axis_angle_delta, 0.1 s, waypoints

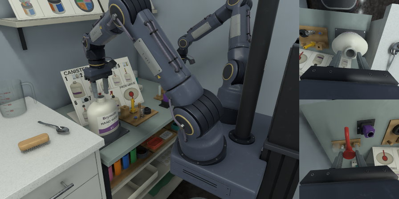R 482 -372 163, 32 -3 -95, 7 100 0, 36. L 534 153 224, 0 0 -100, 5 100 0, 46. Base. Camera -151 708 599, 54 -72 -43, -80 -60 -2

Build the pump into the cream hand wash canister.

right position: 0.0 0.0 0.0; rotation: -0.02 -0.15 -0.99 0.5; gripper: 0.0
left position: -2.1 -10.5 -0.7; rotation: -0.27 -0.90 -0.35 0.2; gripper: 3.0
base: 0.0 -0.1 -0.1
